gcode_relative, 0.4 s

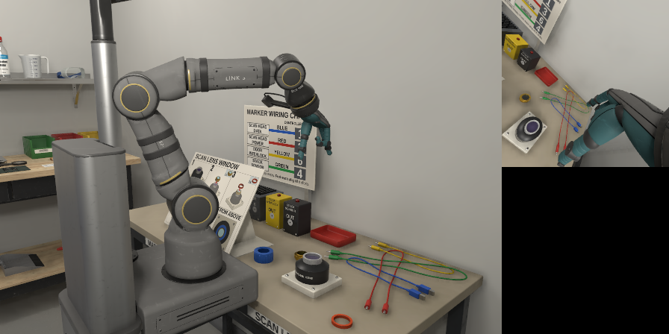R 331 -116 367, 0 0 -100, 100 0 0, 61, tips 13 -11 103, 13 89 104, 5 37 63. Base. Camera -358 -760 531, 59 78 -21, 79 -61 0

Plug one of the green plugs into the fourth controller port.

G91 G1 X0.6 Y0.6 Z-0.2 A0.0 B0.0 C0.0 S60.7
M100 (base) 33.0 92.7 1.9
